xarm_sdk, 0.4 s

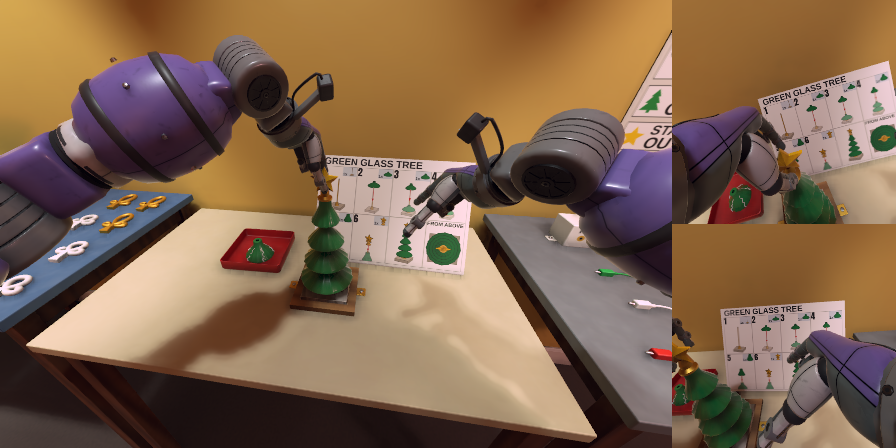R 615 -73 258, 16 60 -79, 96 -26 0, 71, tips 15 -12 123, 15 104 124, 6 43 74, -10 41 66. L 659 99 291, 9 -30 -95, -99 -12 -5, 20, tips 15 -26 124, 15 -80 126, 6 -43 74, -10 -40 66. Base. Head 8 32. Camera 210 12 474, 84 12 -52, 14 -99 0
right.set_servo_cartesian([614.8, -73.2, 257.7, 179.8, -38.1, 74.9])
right.set_gripper_position(627)
right.move_thumb(14.7, -12.3, 123.0)
right.move_index(15.0, 103.8, 124.3)
right.move_middle(6.2, 43.4, 74.3)
right.move_ring(-9.8, 40.5, 65.7)
left.set_servo_cartesian([658.9, 98.5, 291.3, -176.7, -17.9, -84.3])
left.set_gripper_position(180)
left.move_thumb(15.2, -26.4, 124.3)
left.move_index(15.3, -80.0, 125.8)
left.move_middle(6.4, -43.3, 74.1)
left.move_ring(-10.0, -40.2, 66.3)
base.move(0.0, 0.0, 0.0)
head.move(7.9, 31.5)

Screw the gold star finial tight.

right.set_servo_cartesian([615.0, -73.1, 257.8, 179.8, -38.1, 74.9])
right.set_gripper_position(625)
right.move_thumb(14.9, -11.9, 123.7)
right.move_index(15.0, 105.8, 124.0)
right.move_middle(6.2, 43.4, 74.4)
right.move_ring(-9.8, 40.5, 65.8)
left.set_servo_cartesian([658.9, 98.9, 291.3, -176.7, -17.9, -84.3])
left.set_gripper_position(111)
left.move_thumb(15.3, -30.3, 124.1)
left.move_index(15.2, -72.1, 125.5)
left.move_middle(6.5, -43.4, 74.3)
left.move_ring(-10.0, -40.2, 66.8)
base.move(0.2, -0.1, 0.0)
head.move(7.8, 31.5)
